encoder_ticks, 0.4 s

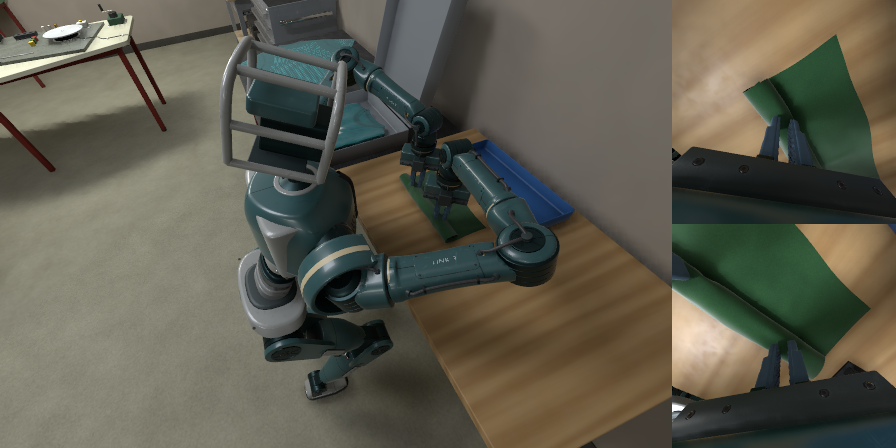R joints 110 26 -99 107 107 -86 31, 396 -58 37, 0 -1 -100, 74 -67 1, 12. L joints 121 28 -113 108 -65 76 -62, 405 88 36, -1 0 -100, 74 -68 -1, 12. Torso joints 245. Base. Camera -44 -518 710, 18 62 -76, 93 -36 -7
3297,2338,925,3263,3267,1071,2402,12,3427,2369,761,3274,1311,2913,1342,12,245,0,0,2048

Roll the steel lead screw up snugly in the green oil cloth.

3280,2323,922,3185,3254,1058,2343,12,3397,2346,761,3190,1305,2928,1289,12,244,0,0,2048
